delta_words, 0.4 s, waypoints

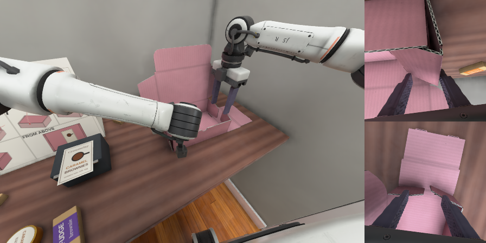R 161 304 425, 0 100 1, 44 1 -90, 70. L -69 317 367, -28 60 75, -92 6 -40, 56. Base. Head -13 43. Camera 387, 0 68 73, 100 0 0

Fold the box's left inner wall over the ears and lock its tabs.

R down 6 away 2 tipaway 0 open 1 L left 1 up 1 near 1 tipaway 1 tipright 5 close 10 B500500500
